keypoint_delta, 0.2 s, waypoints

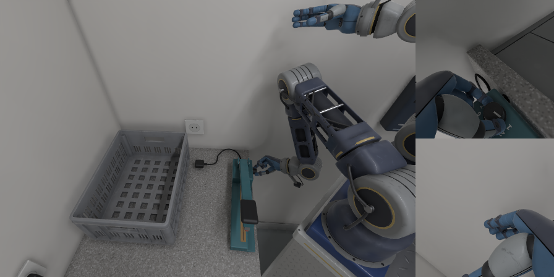R 228 139 550, -99 15 3, 4 10 99, 81, tips 13 -10 103, 18 89 104, 3 90 105, -11 90 102. L 200 717 528, -87 47 -17, 12 -15 -98, 11, tips 12 -23 105, 14 -56 105, 6 -38 53, -9 -36 47. Camera 753, -1 70 71, 100 1 0

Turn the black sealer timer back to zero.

R500500500500500500500500500 L499499501500503509502500487t501499499i500501499m500500501r500500500
